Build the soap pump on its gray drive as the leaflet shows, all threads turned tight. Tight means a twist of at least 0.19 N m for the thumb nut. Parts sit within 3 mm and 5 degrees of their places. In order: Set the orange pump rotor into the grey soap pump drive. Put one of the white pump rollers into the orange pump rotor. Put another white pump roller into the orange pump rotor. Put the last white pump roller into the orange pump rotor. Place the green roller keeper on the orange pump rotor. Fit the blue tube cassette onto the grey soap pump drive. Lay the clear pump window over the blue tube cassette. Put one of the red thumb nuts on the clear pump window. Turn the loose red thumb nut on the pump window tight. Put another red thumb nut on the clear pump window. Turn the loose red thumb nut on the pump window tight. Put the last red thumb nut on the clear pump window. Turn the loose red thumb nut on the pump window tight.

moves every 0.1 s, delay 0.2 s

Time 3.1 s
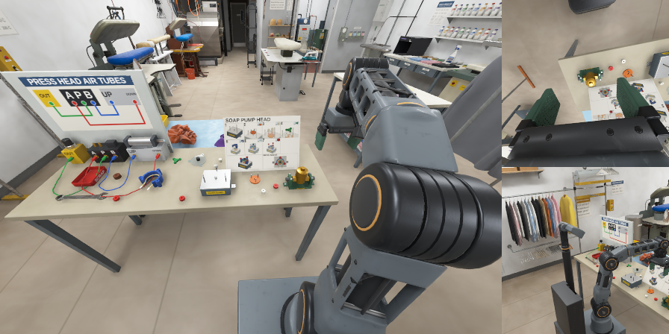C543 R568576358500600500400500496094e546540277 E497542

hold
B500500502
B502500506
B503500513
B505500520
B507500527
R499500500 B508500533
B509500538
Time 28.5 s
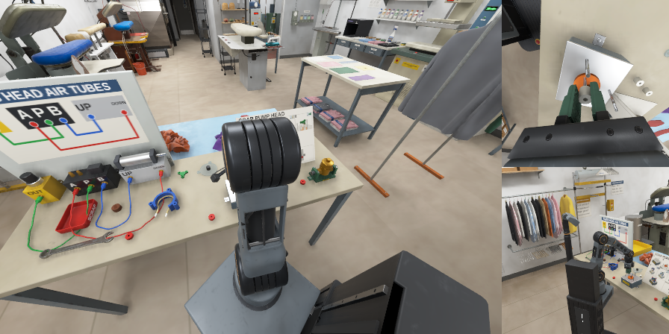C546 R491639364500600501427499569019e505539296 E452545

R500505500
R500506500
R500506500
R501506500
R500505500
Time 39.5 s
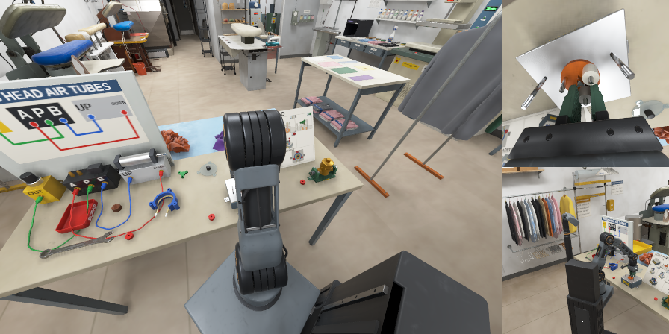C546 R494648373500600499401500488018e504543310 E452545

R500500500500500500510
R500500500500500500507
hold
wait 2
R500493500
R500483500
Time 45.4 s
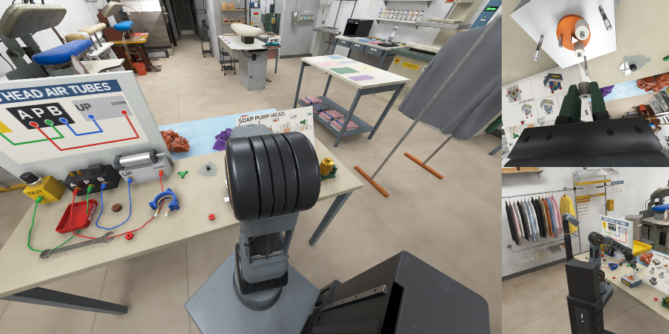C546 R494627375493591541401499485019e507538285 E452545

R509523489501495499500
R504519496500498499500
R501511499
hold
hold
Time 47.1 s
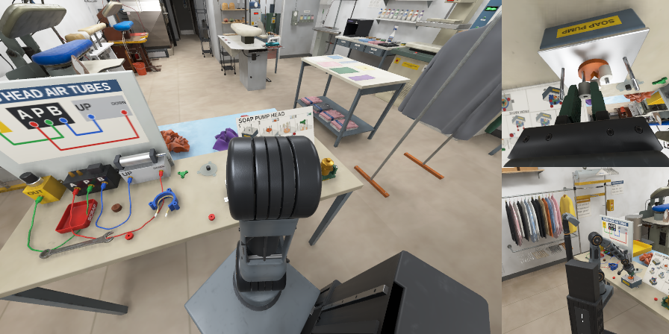C546 R500640368487590542404500471019e508538284 E452545

R500505500
R500505500
R500506500
R500506500
R500505500
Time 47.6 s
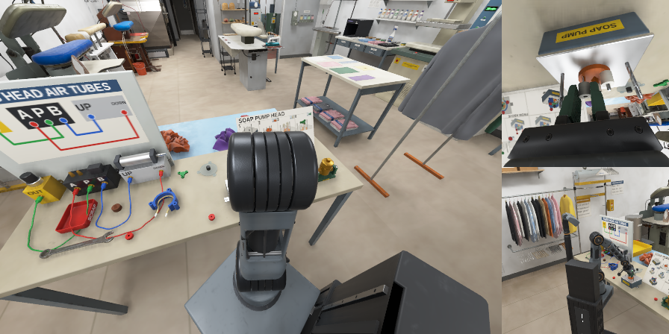C546 R500643368487590542404500471019e508538287 E452545

R500505500
R500505500
R500504500
hold
hold
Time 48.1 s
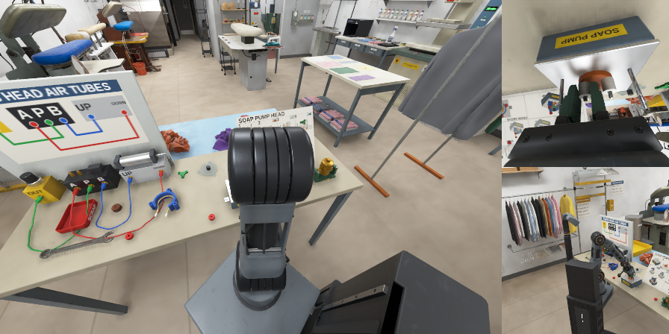C546 R500646368487590542404500471019e508538290 E452545

R500501500499500501510
R500501500499500501506
R500501500500500500500
hold
hold
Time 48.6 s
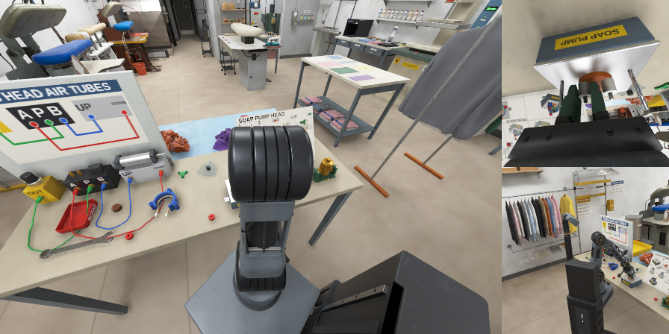C546 R500646368486590541404499471019e508538291 E452545

hold
R500498500
R500490500
R499480501
R493470503499499500500
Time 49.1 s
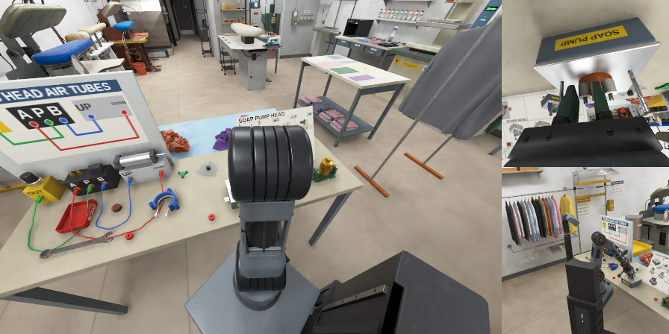C546 R500647368487590542404499471025e508538290 E452545

R484466506498498499500
R470471512497497497500
R459481517495495496540
R452491520494493495540
R452498520494493495540
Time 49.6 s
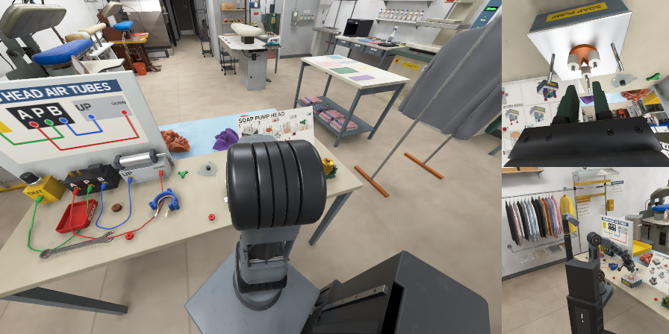C546 R493633371488591539405500469025e508538283 E452545

R450502520494493496540
R450506521494493496540
R451509520493493496533
R451511520493493497500
R452512520494493497500
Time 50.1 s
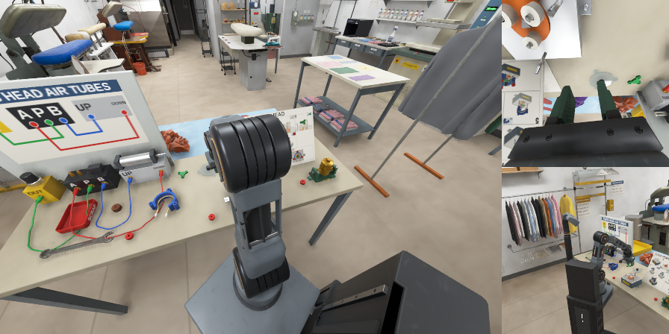C546 R468631381492596527410505457043e501540300 E452545

R452514520494492497500
R452516519493492497500
R453518519493492498500
R455520518494493498500
R455521518494493498500
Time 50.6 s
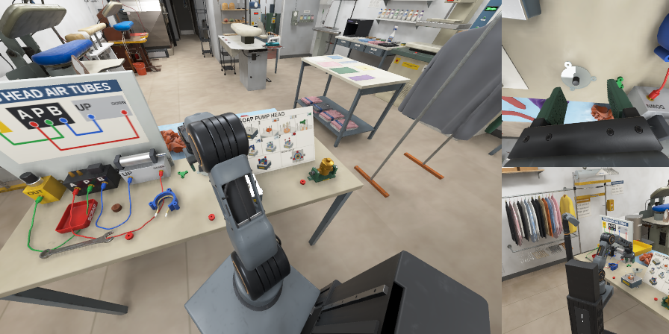C546 R444638392496599514417505445067e485551319 E452545

R457524517494493498500
R461526516494493498500
R469527513495495499500
R476526510497497500500
R486522507
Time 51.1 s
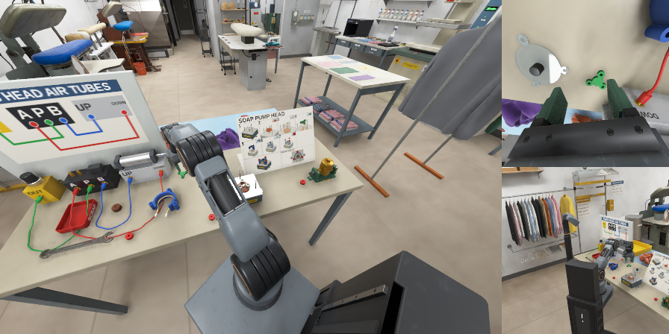C546 R421649401500600503424501435067e469573335 E452545

R493517504
R497510502
hold
hold
hold
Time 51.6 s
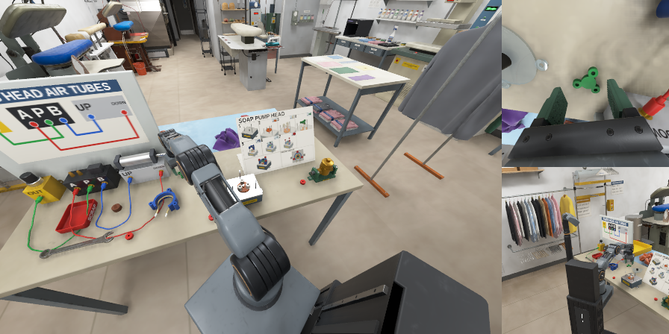C546 R414659404500600500426500433067e464586340 E452545

R501508499
R501516499
R500519499
R500515500
R500509500
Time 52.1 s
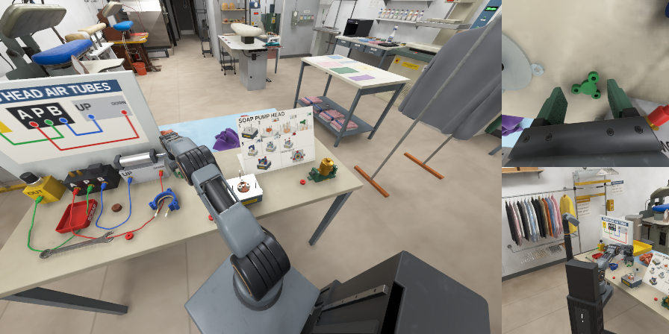C546 R414664404500600500426500433067e464587340 E452545

hold
hold
R500499500500500500470
hold
hold
R500500500
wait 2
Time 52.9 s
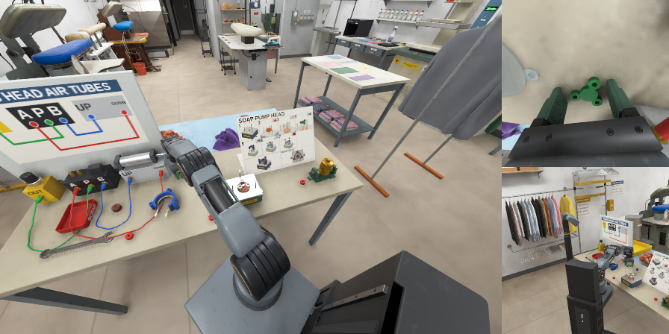C546 R414666404500600500426500433064e463589340 E452545

hold
hold
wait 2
R500490500
R502478499
R508465497500503500500
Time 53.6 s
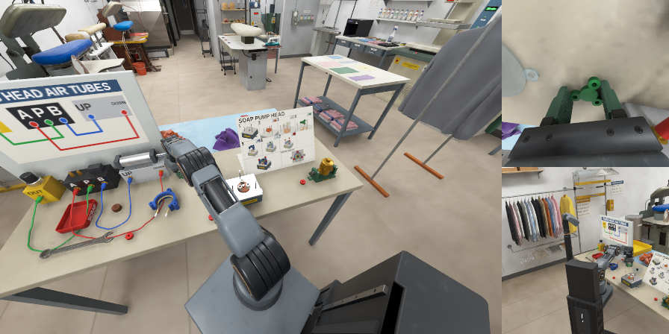C546 R414666404500600500426500433047e463589340 E452545

R517460493500507500500
R528459488500512500500
R537463484500516500500
R544469481499517500500
R547474480499517499500
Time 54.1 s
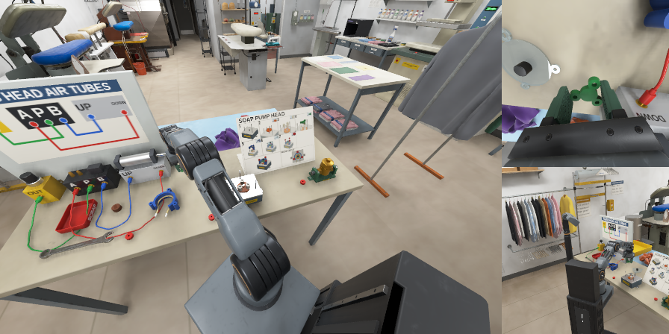C546 R421650401499600500420500440047e469574336 E452545

R548478480499518499500
R550481479499518500500
R551485479499517500500
R551487478499517499500
R551490478500518499500
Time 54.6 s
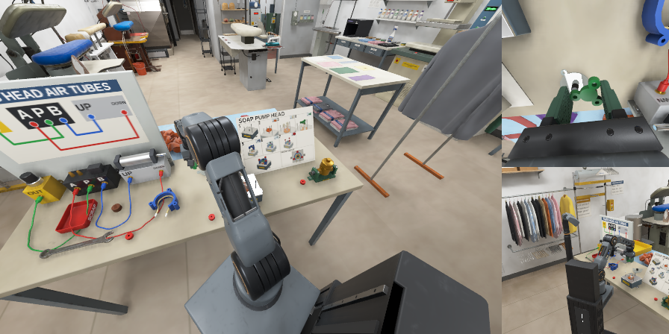C546 R444636391499600500405499467047e484554323 E452545

R552492478500518500500
R553495478499517500500
R553498478499517499500
R552502479499517499500
R550506479500516499500
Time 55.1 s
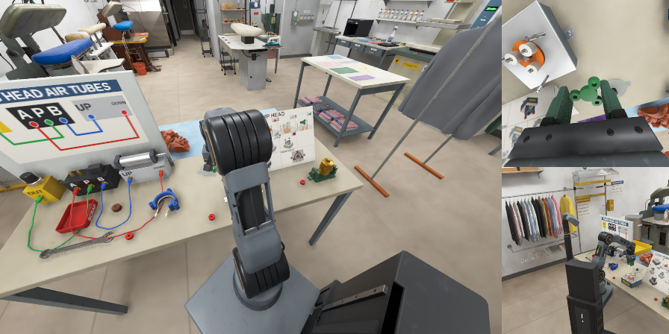C546 R471631379499600500400499498047e498543308 E452545

R542512482500512499500
R533516486500508499500
R520518492
R510517496
R504511499
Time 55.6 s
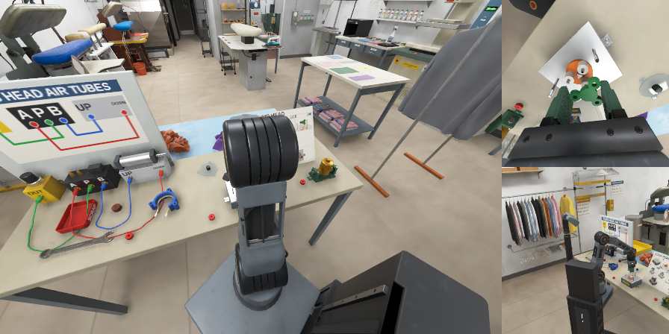C546 R494635369500600500402500522047e505540298 E452545

R501504500
hold
hold
hold
R500501500
R500503500
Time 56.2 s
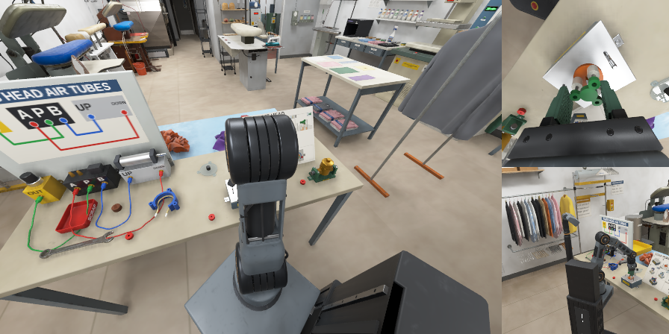C546 R496640368500600500403500523047e506540300 E452545

R500505500
R500505500
R500505500
R500505500
R500505501
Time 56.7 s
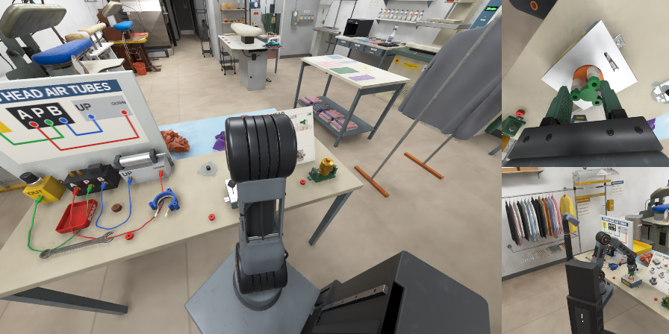C546 R496642368500600500403500522047e505540301 E452545

R500505500
R500504500
R500503500
R500501500500501500500
hold
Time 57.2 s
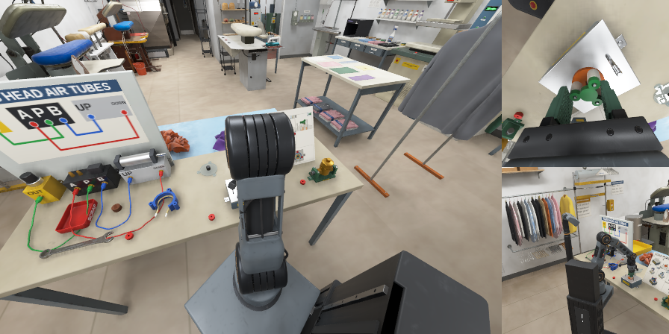C546 R496644368500600500403500523047e505541303 E452545

hold
R500501500500500500510
R500501500500500500507
hold
hold
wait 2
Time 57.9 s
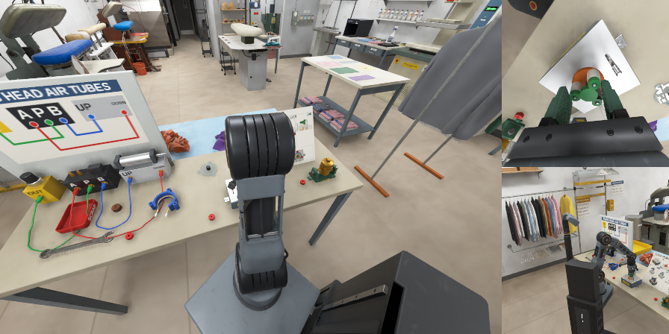C546 R496644368500600500403500523054e505541303 E452545

R500498500
R499490500
R496480500500499500500
R484474499500497500500
R470474497500493500478
R457479496500489500500
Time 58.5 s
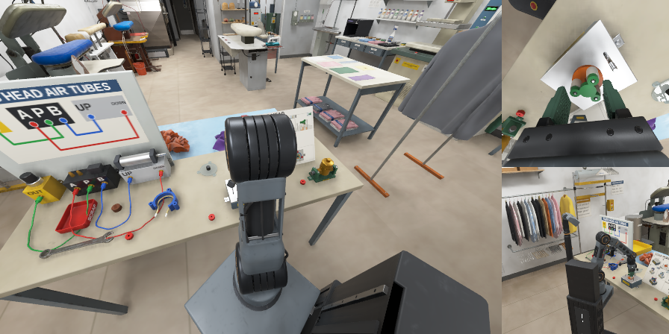C546 R496641368500600500403500523054e505540300 E452545

R450486495500487500500
R447493495499486500500
R445497495499485500500
R445501496500485501500
R445504495500485501500
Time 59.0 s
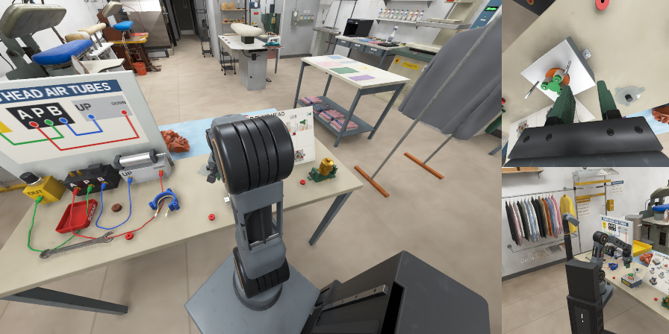C546 R474631366501600500400501504034e502540297 E452545

R445507495500484501500
R445509495500484500500
R445512495500485500500
R447516495500485501500
R450520496500485501500
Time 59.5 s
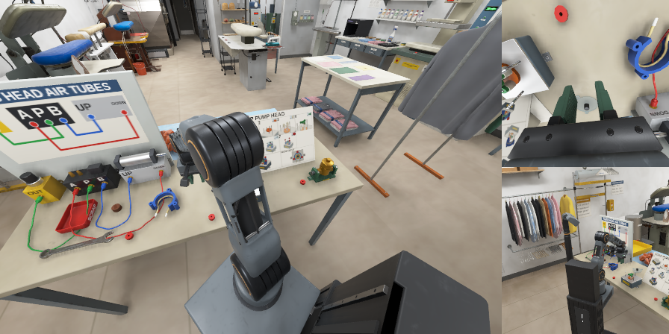C546 R446633364501600500403501477032e491543304 E452545

R454524496500486501500
R462527497500489501500
R472527498500493501500
R484524499500496500500
R493520500
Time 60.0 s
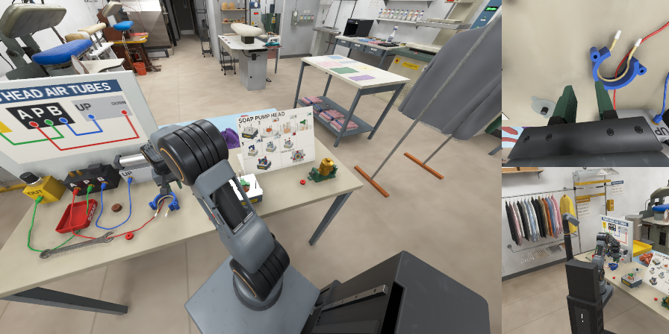C546 R421643362500600500411500454032e476551312 E452545

R498511500
R500504500
hold
hold
R500506500
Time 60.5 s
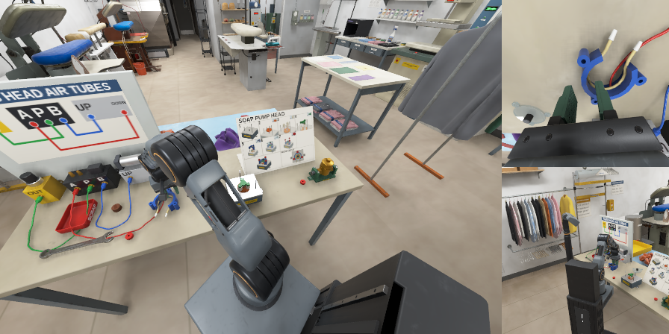C546 R417651361500600500413500451032e471555315 E452545

R500511500500501501500
R500515500
R500515500
R500513499
R500509499
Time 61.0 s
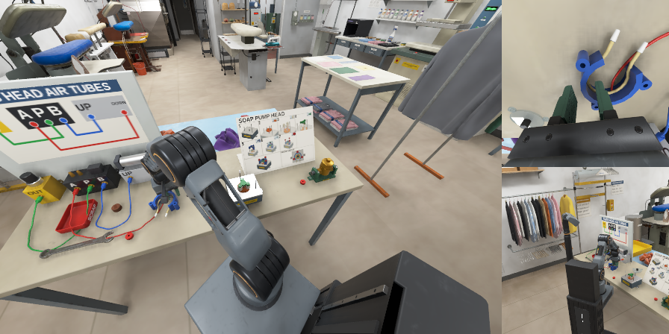C546 R417656361499600500413500452032e470557316 E452545

R500505500
hold
hold
R500500500500500500474
hold
hold
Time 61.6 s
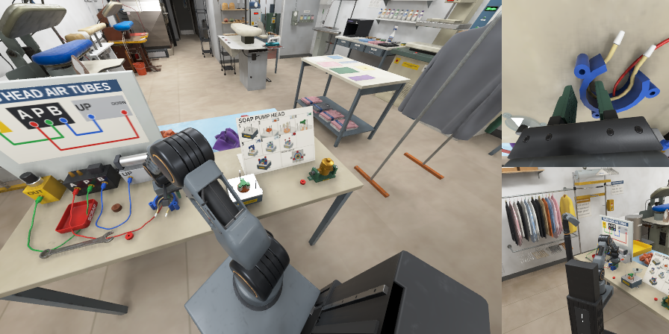C546 R417659361499600500413500452032e468558317 E452545

hold
hold
hold
hold
hold
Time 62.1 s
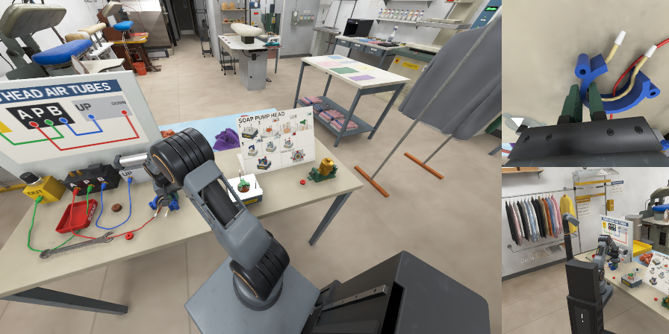C546 R417659361500600500413500452014e468558317 E452545

R501489500
R502478500
R507466501500499500500
R515461503499498500500
R526460505499496500500
R536463507500495500500
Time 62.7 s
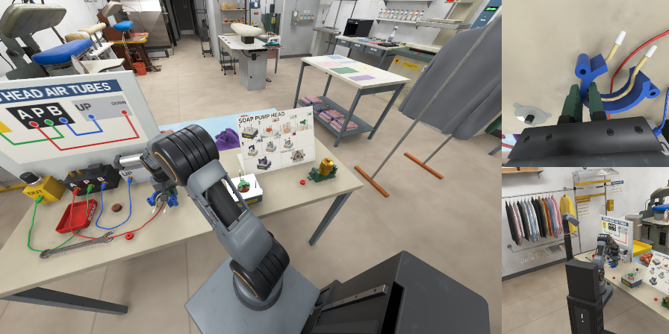C546 R419649361500600500413500451014e472555314 E452545

R542468508500495500500
R547473509500494499500
R549478509500494499500
R551481509500495499500
R552484509500495500500
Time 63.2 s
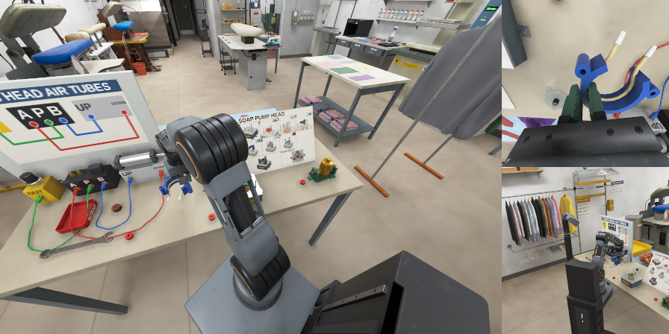C546 R439632365499600500418499443014e486545307 E452545

R553487510500494500500
R554490510500494499500
R554492510500494499500
R553494510500495499500
R554495510500495499500
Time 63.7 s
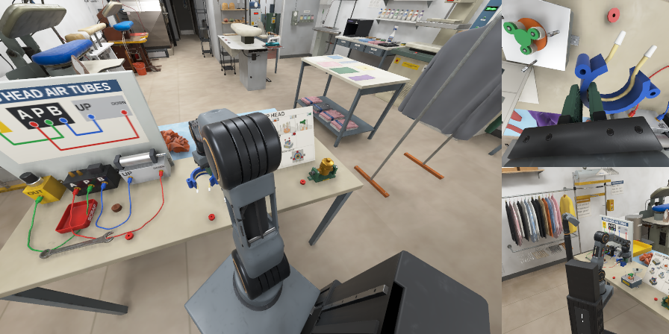C546 R466625369499600500424499435014e499541300 E452545

R554498510500494499500
R551501510501495500500
R544505509501496500500
R536508507
R524511505
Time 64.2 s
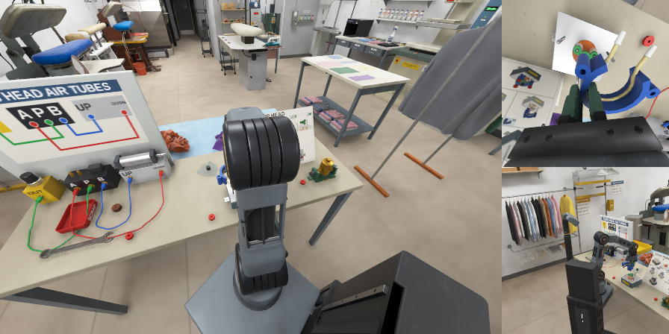C546 R493624374499600500431499428014e505539297 E452545

R514512503
R505509501
hold
hold
R500499500
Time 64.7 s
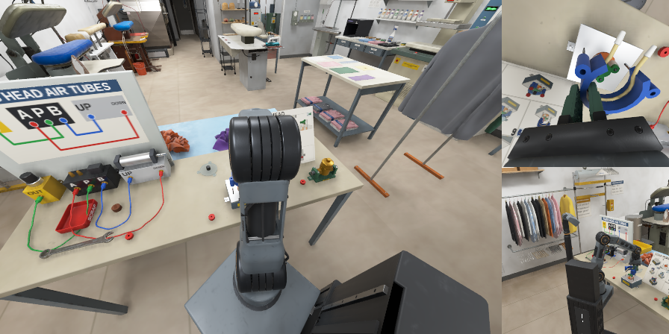C546 R502629376499600500432500427014e507540300 E452545

hold
R500499500499499500500
R499500500
R499502500
R500504500
R500505500
R500505500
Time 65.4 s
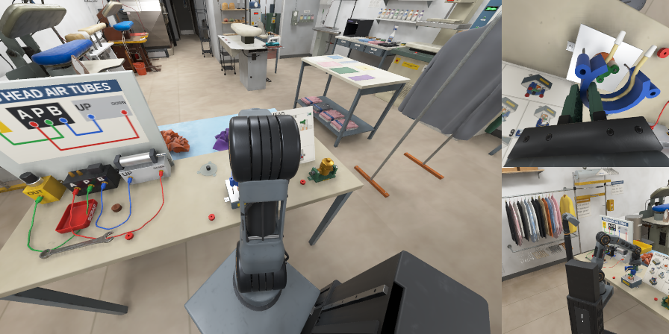C546 R502629376499600499432499427014e507540301 E452545

R500505500
R500506500
R500506500
R500505500
R500505499
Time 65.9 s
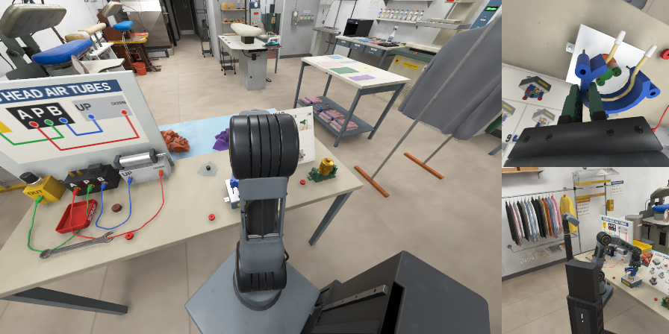C546 R502632376499600499432499427014e507540302 E452545

R500505499
R500505500
R500505501
R500505500
R500505500
